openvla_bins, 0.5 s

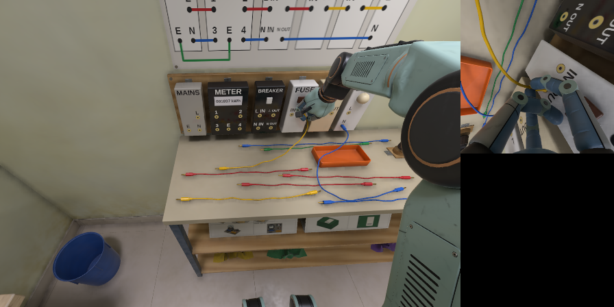R 282 -137 691, -3 24 97, -4 -97 24, 19, tips 0 28 100, 9 -9 138, -8 -9 138. Base. Camera 535, 0 -70 -71

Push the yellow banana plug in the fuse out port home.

129 135 121 128 128 128 24 128 128 130 128 128 128 128 128 128 128 128 128
